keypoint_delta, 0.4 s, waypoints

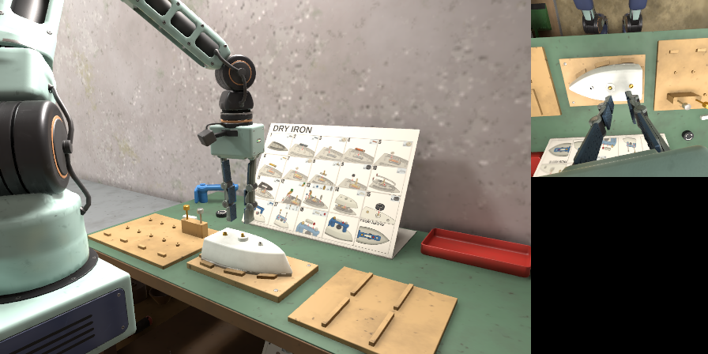R -59 250 747, 0 100 1, -91 -1 41, 29. Base. Camera 1204, 0 23 97, 100 2 0

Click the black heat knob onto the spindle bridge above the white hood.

R461517652524499498476500500
